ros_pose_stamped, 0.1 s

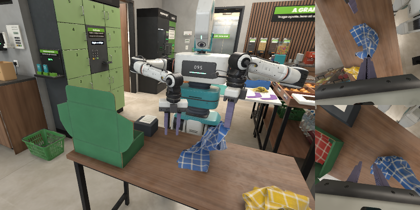R 491 -28 132, -1 0 -100, -40 92 0, 43. L 481 213 228, 0 0 -100, -99 12 0, 2. Base. Camera 1186 205 558, -85 -38 -36, -42 91 2
right_pose: {position: {x: 0.4909, y: -0.0282, z: 0.1322}, orientation: {x: 0.202, y: -0.979, z: -0.001, w: 0.005}}
right_gripper: {position: 0.0427}
left_pose: {position: {x: 0.4813, y: 0.2134, z: 0.2280}, orientation: {x: 0.662, y: -0.750, z: 0.000, w: 0.000}}
left_gripper: {position: 0.0021}
base: {forward: 0.0000, left: 0.0000, turn_left: 0.000}

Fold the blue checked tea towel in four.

right_pose: {position: {x: 0.5087, y: -0.0048, z: 0.1172}, orientation: {x: 0.177, y: -0.984, z: -0.003, w: -0.001}}
left_pose: {position: {x: 0.4814, y: 0.2135, z: 0.2280}, orientation: {x: 0.662, y: -0.749, z: 0.001, w: 0.001}}
left_gripper: {position: 0.0018}
base: {forward: -0.0002, left: 0.0000, turn_left: 0.000}
